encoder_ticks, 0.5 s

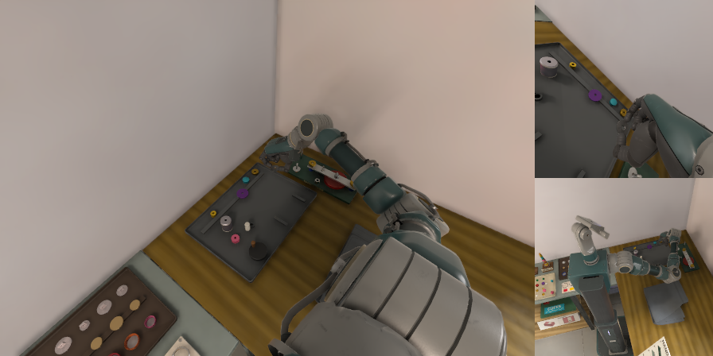R joints -1 53 15 86 71 -67 -34, 480 -482 102, 1 0 -100, 95 32 1, 12, tips 17 28 106, 17 65 108, 6 44 69, -10 41 61, -22 40 55. Torso joints 763. Base. Head -46 48. Camera 107 -62 683, 47 -48 -75, -72 -70 0
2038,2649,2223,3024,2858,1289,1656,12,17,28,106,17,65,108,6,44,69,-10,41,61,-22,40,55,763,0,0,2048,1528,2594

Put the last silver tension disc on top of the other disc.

2029,2656,2277,2943,2765,1351,1800,0,17,29,105,18,60,106,6,44,69,-10,41,61,-21,41,54,763,0,0,2048,1529,2594
